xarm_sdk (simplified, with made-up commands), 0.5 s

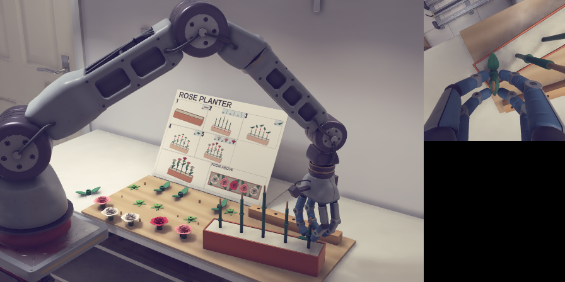R 688 -454 103, -4 1 -100, 35 94 -1, 16, tips 18 -16 147, 18 15 147, -18 13 146, -18 -13 145. Base. Camera -416 -927 802, 76 53 -37, 57 -82 0
arm.set_servo_cartesian([687.6, -453.6, 102.7, -179.7, -2.6, 159.3])
arm.set_gripper_position(105)
arm.move_thumb(18.5, -16.3, 146.6)
arm.move_index(18.4, 15.3, 147.0)
arm.move_middle(-18.4, 13.0, 145.6)
arm.move_ring(-18.4, -13.3, 145.1)
base.move(0.0, 0.0, 0.0)

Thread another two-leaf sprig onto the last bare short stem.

arm.set_servo_cartesian([687.7, -453.6, 129.4, -179.7, -2.6, 159.3])
arm.set_gripper_position(142)
arm.move_thumb(18.4, -18.5, 146.6)
arm.move_index(18.4, 18.6, 147.0)
arm.move_middle(-18.4, 17.7, 146.6)
arm.move_ring(-18.4, -17.4, 146.2)
base.move(0.0, 0.2, 0.0)
